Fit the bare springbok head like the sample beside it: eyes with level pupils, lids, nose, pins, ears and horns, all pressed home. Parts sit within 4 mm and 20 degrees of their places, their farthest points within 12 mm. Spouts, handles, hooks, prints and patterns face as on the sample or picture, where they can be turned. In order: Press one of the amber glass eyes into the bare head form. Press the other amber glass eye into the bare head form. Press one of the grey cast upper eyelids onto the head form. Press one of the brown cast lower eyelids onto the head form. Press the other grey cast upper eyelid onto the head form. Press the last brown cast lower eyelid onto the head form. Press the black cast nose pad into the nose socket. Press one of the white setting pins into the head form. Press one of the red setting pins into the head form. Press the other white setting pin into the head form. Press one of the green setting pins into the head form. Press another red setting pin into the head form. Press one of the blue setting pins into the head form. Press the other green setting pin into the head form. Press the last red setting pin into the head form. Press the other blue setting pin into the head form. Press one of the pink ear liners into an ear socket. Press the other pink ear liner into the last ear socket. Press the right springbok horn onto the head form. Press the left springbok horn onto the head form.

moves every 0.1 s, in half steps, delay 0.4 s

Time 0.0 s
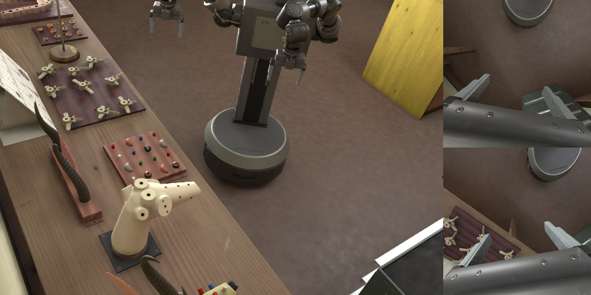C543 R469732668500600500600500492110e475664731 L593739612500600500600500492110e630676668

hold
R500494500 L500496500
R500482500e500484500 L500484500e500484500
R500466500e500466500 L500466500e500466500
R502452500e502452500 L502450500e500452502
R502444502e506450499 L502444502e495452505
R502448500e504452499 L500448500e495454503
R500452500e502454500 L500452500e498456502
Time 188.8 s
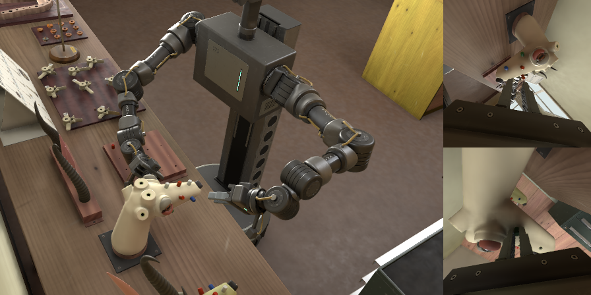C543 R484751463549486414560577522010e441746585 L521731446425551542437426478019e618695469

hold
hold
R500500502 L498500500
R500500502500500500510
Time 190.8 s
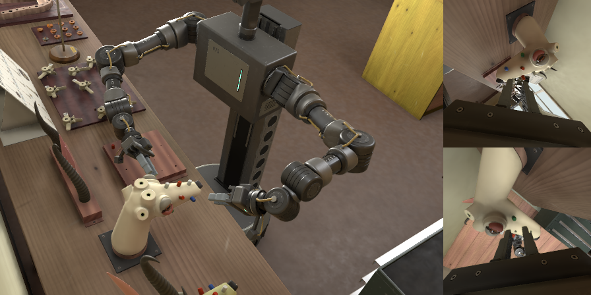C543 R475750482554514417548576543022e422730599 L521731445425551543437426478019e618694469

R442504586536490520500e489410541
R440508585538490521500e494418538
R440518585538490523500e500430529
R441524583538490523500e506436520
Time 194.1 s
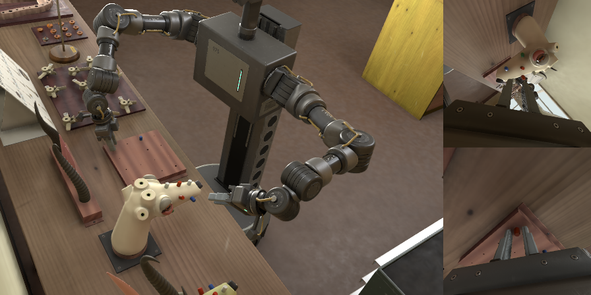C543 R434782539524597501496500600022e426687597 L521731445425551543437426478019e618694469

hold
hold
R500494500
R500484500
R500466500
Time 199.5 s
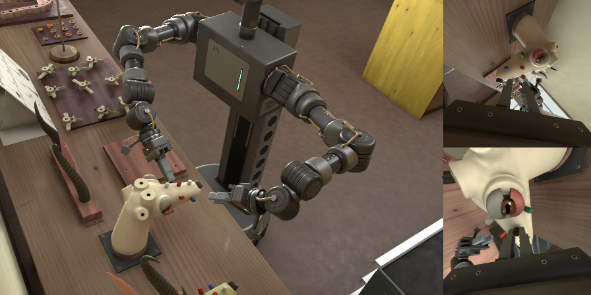C543 R491742468551556435470582548010e445694576 L521731445425551543437426478019e618694469

R500498502500500500510
R500498502500500500509
hold
hold
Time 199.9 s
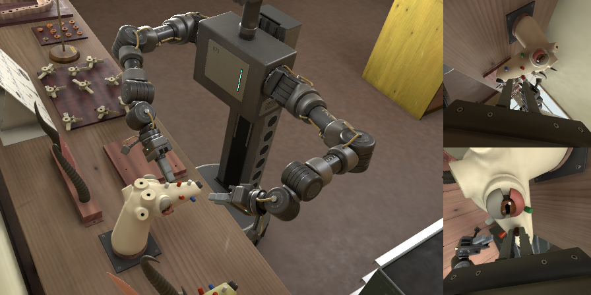C543 R491742468551556435470583547010e444694576 L521731445425551542437426478019e618694469

R497496503
R495490511
R490482526503498503500
R482474543508496508500
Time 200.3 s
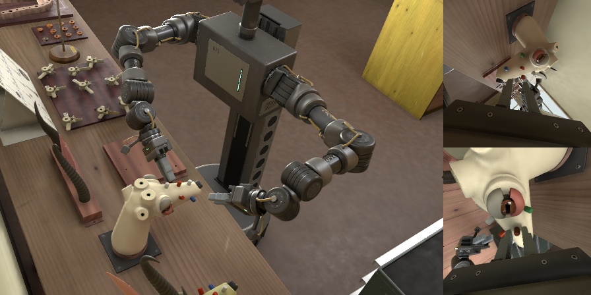C543 R491742468551556435470583547020e444694576 L521731445425551543437426478019e618694469

R476476562515490514503
R468484581522486521500
R464498599525484524500
R459510610525484524500e485430548
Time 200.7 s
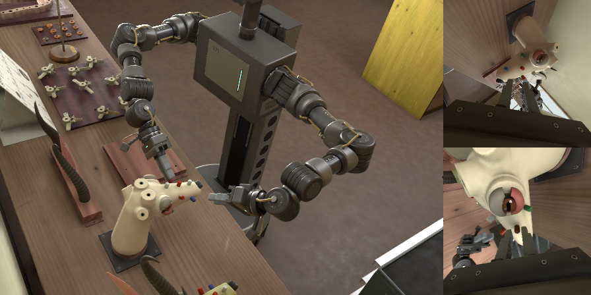C543 R490741470551557435469582548019e442692578 L521731445425551543437426478019e618694469

R456522617526482522500
R453528619526482522500
R456536617526484520500
R458542616524484520500
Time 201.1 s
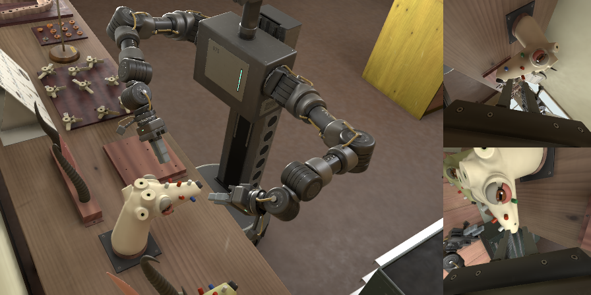C543 R484737484547570447456571555022e439680585 L521731445425551543437426478019e618694469

R458546614524484520500
R457550613525484518500e493472533
R459554610525484518500
R458560607525482518500
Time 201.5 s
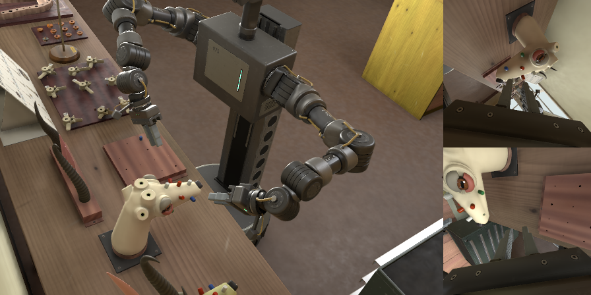C543 R476742507541584464440554559022e435670595 L521731445425551543437426478019e618694469

R461566604527480518500
R462572600529480519500
R468574587531480517500
R474574570531482517500e513528458
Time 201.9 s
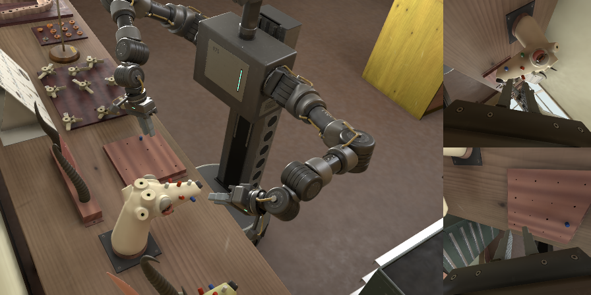C543 R467752529533593482429537559022e433665602 L521731445425551543437426478019e618694469

R483564548527484516500e517532451
R490550526520486513500e519532453
R495532513515490507500e514526466
R499518506509494504500e505524479
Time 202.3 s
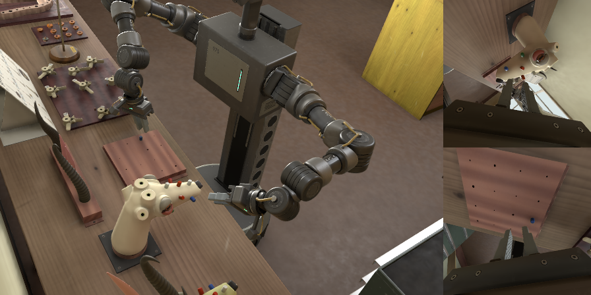C543 R460765548522597503418517554022e433665602 L521731445425551543437426478019e618694469

Re500514490
R500502500
hold
hold
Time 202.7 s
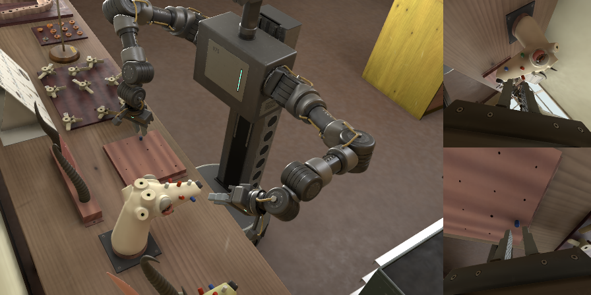C543 R457776555513597519412502547022e436671594 L521731445425551543437426478019e618694469

hold
R500508500
R500518500
R500526500
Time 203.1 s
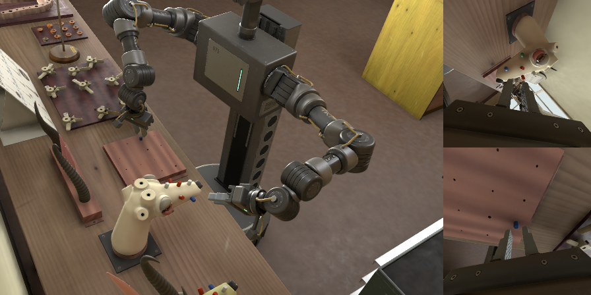C543 R457777555512597521411501546022e436673592 L521731445425551543437426478019e618694469

R500526500500500502500
R500520502
R500512502
hold
hold
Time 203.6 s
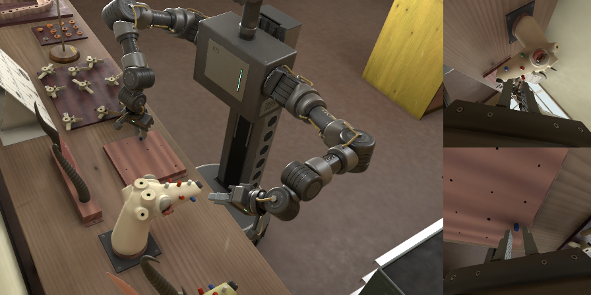C543 R457780555512597521411501547022e435675591 L521731445425551543437426478019e618694469

hold
R500500500500500500478
hold
hold
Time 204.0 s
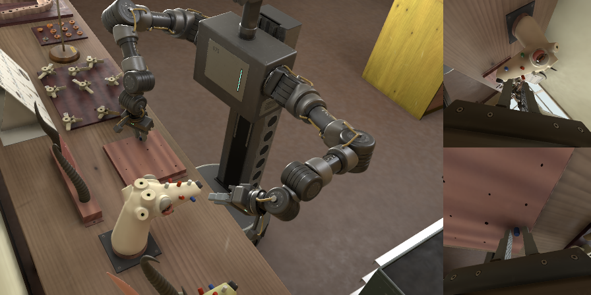C543 R457782555511597521411500547022e435677590 L521731445425551543437426478019e618694469

hold
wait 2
R500494500
R500484500
R500468500
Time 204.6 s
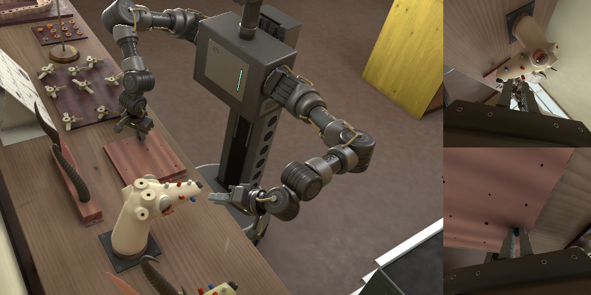C543 R457783555511597521411500547010e435677590 L521731445425551543437426478019e618694469

R500452500498500500500
R503442497491500494500
R506438491481498485500
R510438482472498479500
R517434469466498478500
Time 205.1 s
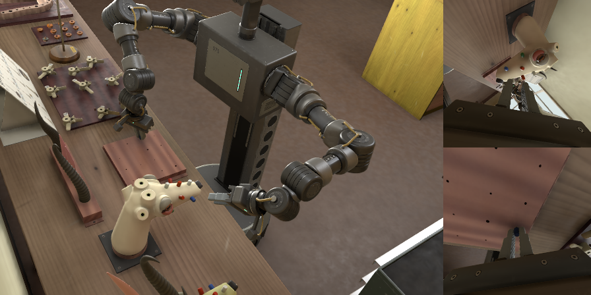C543 R457780555511597521411500547010e436675591 L521731445425551543437426478019e618694469

R524434454464498478500e471486559
R531434441464498478500
R538440431464498480500
R539446425464498480500
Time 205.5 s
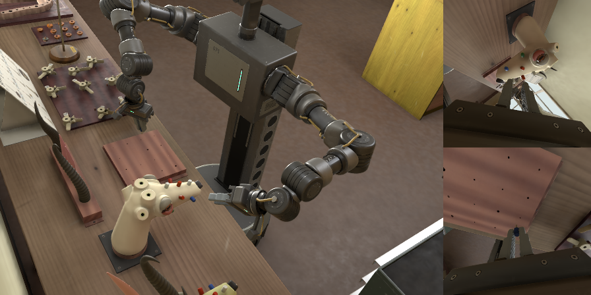C543 R459768553518598510412512545010e431669601 L521731445425551543437426478019e618694469

R543454417463498482500
R546460412463498482500
R549470408463500482500
R550478403461500481500e494544472
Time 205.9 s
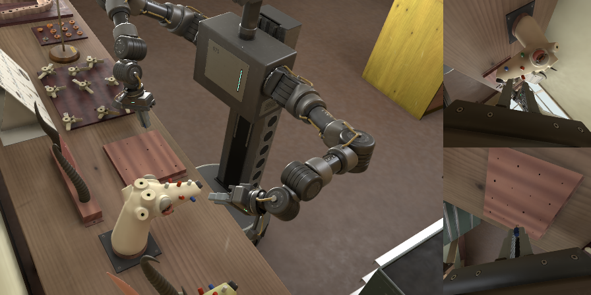C543 R464755542532594487414535538010e426668610 L521731445425551543437426478019e618694469

R551486401461500483500
R551494401460500485500
R550502403460502485500
R550508403460502485500
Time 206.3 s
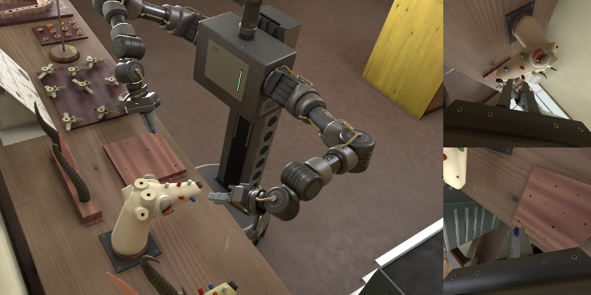C543 R473747526544583466419553526010e423674609 L521731445425551543437426478019e618694469

R549512406460502485500
R547516408458502485500
R543518417460504485500e518590457
R537518426462504487500
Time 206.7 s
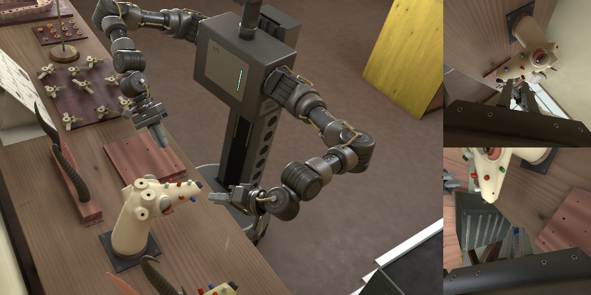C543 R483745506552566446426566510010e423684601 L521731445425551543437426478019e618694469

R531514441465504490500
R524510458473504492500
R514506474481504494500
R507504487
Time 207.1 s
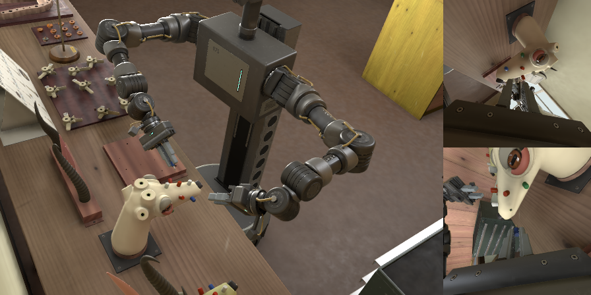C543 R492748488557544431433574492010e426702592 L521731445425551543437426478019e618694469

R503504495496500499500
R502500498498500500500
hold
hold
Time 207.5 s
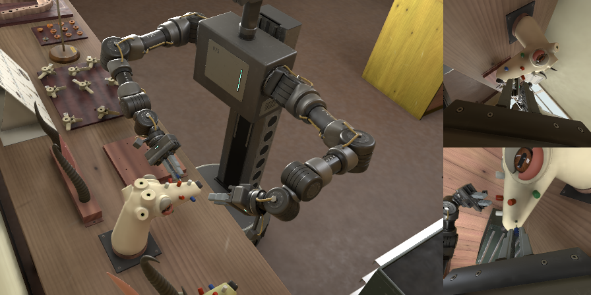C543 R497749479557527422437575480010e429714587 L521731445425551543437426478019e618694469

hold
hold
hold
hold
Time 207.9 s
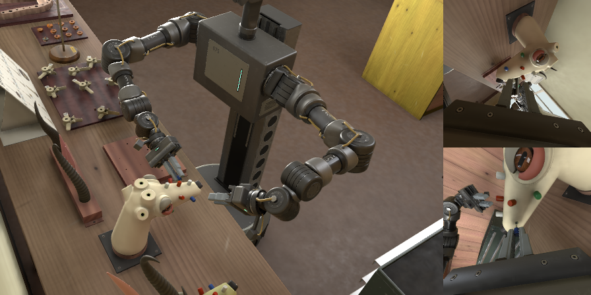C543 R497750478557525422438575479010e430716587 L521731445425551543437426478019e618694469

R501502496
R502502492
R504502491
R506500489
R508502481
R511502476
R511502478498500498500
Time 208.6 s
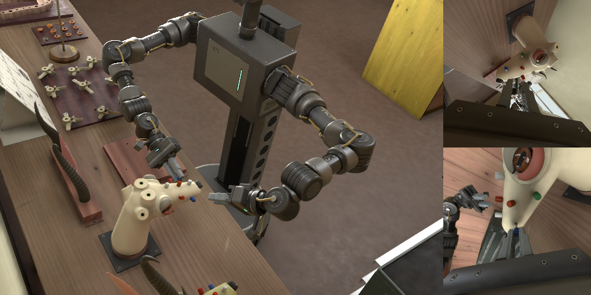C543 R498750477557525422438575479010e430716586 L521731445425551543437426478019e618694469

R508502481
R507500485
R505500485500502500500
hold
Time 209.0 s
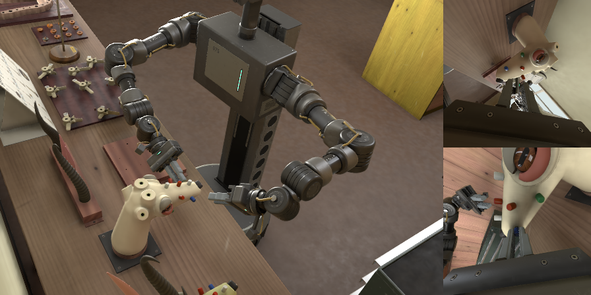C543 R499750474557525422438575479010e433717584 L521731445425551543437426478019e618694469

R505500485
hold
R508500483 L503504495
hold
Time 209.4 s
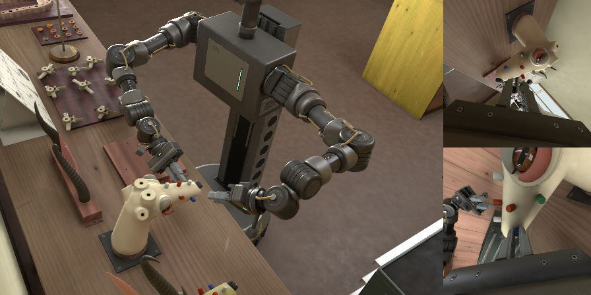C543 R500750473557524422439576478010e435718582 L521731446425551542437426478019e618694469

R505500489
R500500498500500500500 L501504494
R500500502
R500500502 L498500500
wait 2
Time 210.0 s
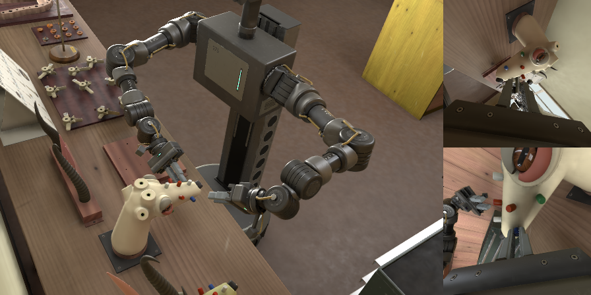C543 R500750473557524422438576479010e435718582 L521731446425551542437426478019e618694469

R500500502 L500500500
R500500502500498500510
R499500504500498500509
R500500502
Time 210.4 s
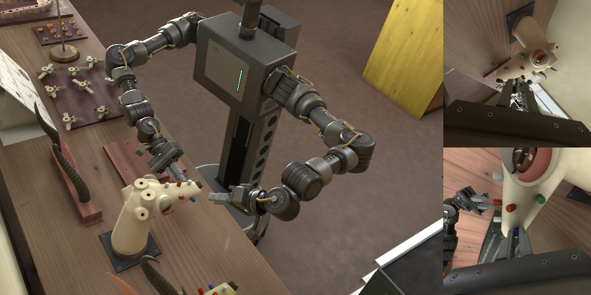C543 R500750473557524422439576478010e434718583 L521731445425551542437426478019e618694469

hold
R500498502
R496498509
R489496520500502500500
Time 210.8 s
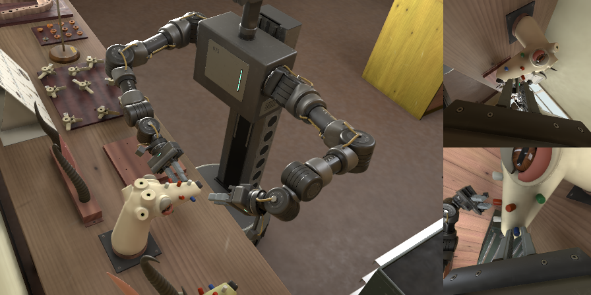C543 R500751473558524422439576478020e434718583 L521731445425551543437426478019e618694469

R480496536501506504500
R471496549502512511500e463468537
R457498556502522517500
R442504561503528521521
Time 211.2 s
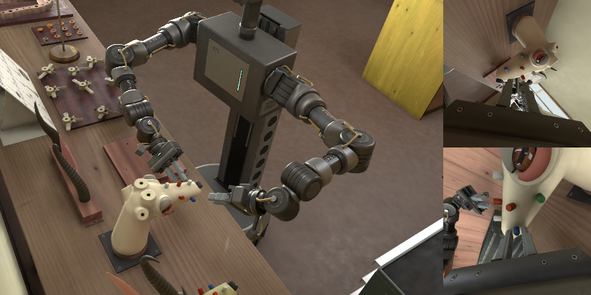C543 R500751473558524422439576478019e433718584 L521731445425551543437426478019e618694469

R427508564505530526500
R412512565505530526500e461456557 L500500500
R402516564507530526500
R394518563507530524500
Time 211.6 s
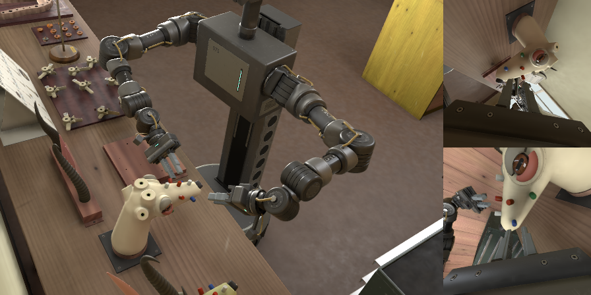C543 R494750482550528418432572484019e427713590 L521731445425551543437426478019e618694469

R391520560507528524500
R389522555507528524500e473478556
R388524551507528522500e479478549
R387526549507528522500e482482545
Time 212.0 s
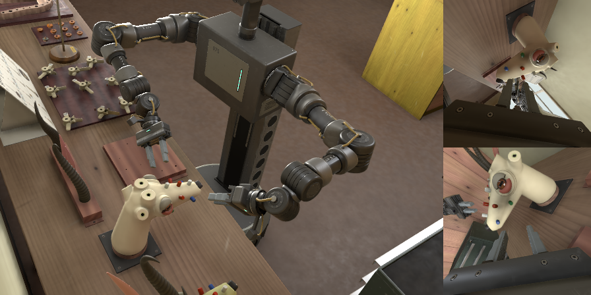C543 R478752495526538411420560502040e419705602 L521731445425551543437426478019e618694469

R385528546509528523500e485488540
R384530544511528525500e489490530
R386530536511528525500e493492521
R385532530511528525500e496498507
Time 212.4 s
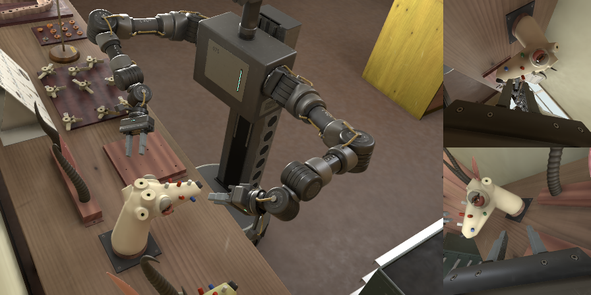C543 R456756506502544410413546520040e413701613 L521731445425551543437426478019e618694469

R391532521511530525500e502504492
R400532515511530525500e507506477
R415532504513530523500
R429528495512528521500
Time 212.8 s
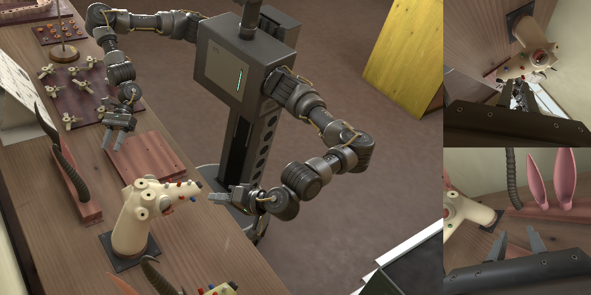C543 R433762514478548415413530539040e410699620 L521731445425551543437426478019e618694469

R452522487510522519500
R470518487507516514500
R486510491505510507500
R493504496503506503500
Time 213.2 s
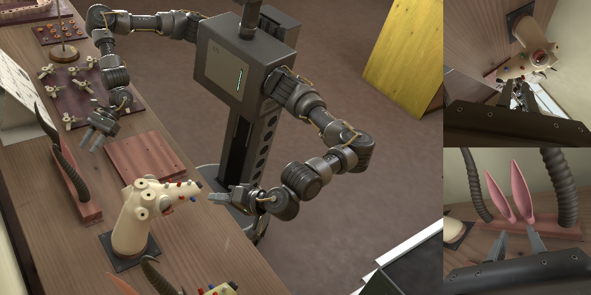C543 R413768518454548425419512557040e411700617 L521731445425551543437426478019e618694469

hold
hold
hold
R492508490
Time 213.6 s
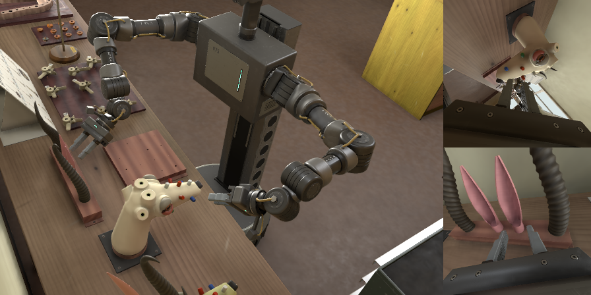C543 R406772515442547434425501567040e415703608 L521731445425551543437426478019e618694469

R482516480500502502500
R473522472
R472522471
R476516478
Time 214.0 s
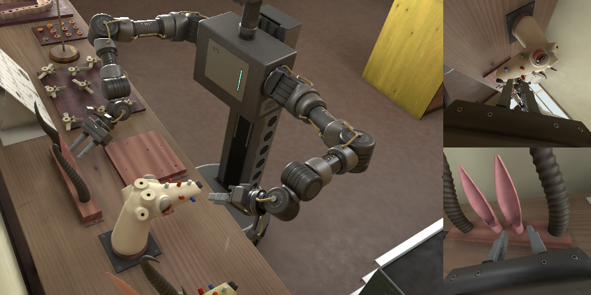C543 R405772515440547435427500568040e415703608 L521731445425551543437426478019e618694469

R487510487
R495504495
hold
hold
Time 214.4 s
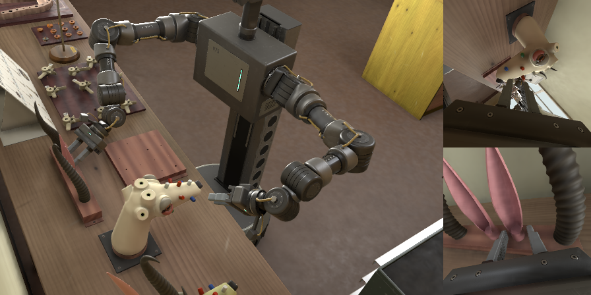C543 R400776510439547436427499569040e417706604 L521731445425551543437426478019e618694469

R500500500498500500460
hold
R500500500500500500500
hold
R500498500
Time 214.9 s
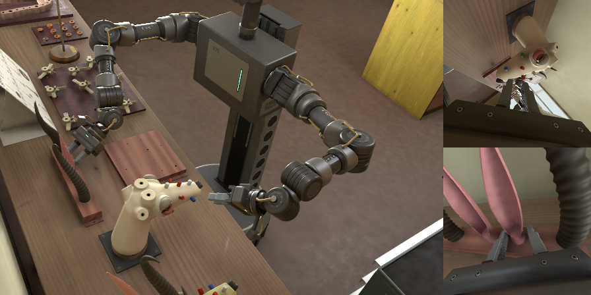C543 R399777508439547436427500568040e417707604 L521731445425551543437426478019e618694469

R500490500
R502476502e500480500
R502460502
R504448501498500500500
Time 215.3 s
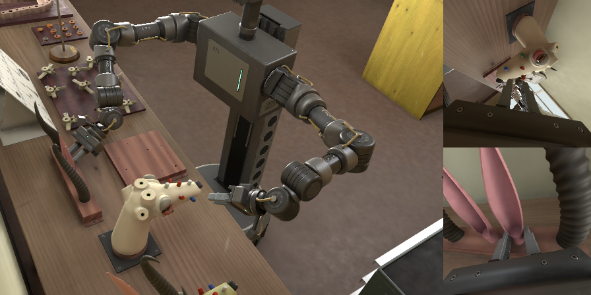C543 R399777508439546436427500568026e417707604 L521731445425551543437426478019e618694469

R520430504490500492500
R541420507479498485500
R565418510473498482500
R585424506473498482500e498474510
